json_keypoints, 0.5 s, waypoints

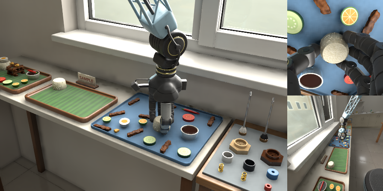R 686 -390 834, 9 5 -99, 86 50 10, 51, tips 0 -40 176, 30 22 178, 0 35 178, -30 13 178. Camera -68 -688 1336, 80 39 -45, 45 -89 2
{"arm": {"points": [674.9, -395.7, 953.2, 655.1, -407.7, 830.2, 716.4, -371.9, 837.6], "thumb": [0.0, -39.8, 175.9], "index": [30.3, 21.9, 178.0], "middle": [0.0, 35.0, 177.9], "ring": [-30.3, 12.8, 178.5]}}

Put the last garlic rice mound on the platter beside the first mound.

{"arm": {"points": [673.9, -372.2, 976.8, 660.7, -380.6, 854.5, 709.0, -351.9, 860.4], "thumb": [0.0, -35.1, 175.3], "index": [30.3, 20.0, 177.3], "middle": [0.0, 33.7, 177.5], "ring": [-30.3, 10.5, 177.3]}}
